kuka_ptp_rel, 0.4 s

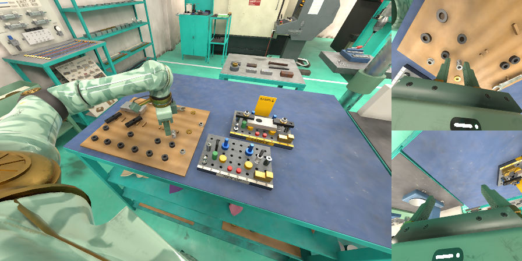R joints 133 63 -116 116 -122 82 -149, 533 -305 1059, 48 0 -87, 0 100 1, 110. L joints 68 69 -56 116 123 -120 42, 428 349 935, 0 -1 -100, 67 74 -1, 31. Torso joints 287. Base. Camera 155 44 1324, 59 38 -71, 54 -84 0

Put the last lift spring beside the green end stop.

R: PTP_REL {A1 0.04, A2 0.05, A3 0.00, A4 0.07, A5 -0.02, A6 0.03, A7 0.01}
L: PTP_REL {A1 1.00, A2 -3.40, A3 -1.72, A4 -4.36, A5 -2.57, A6 0.65, A7 8.53}
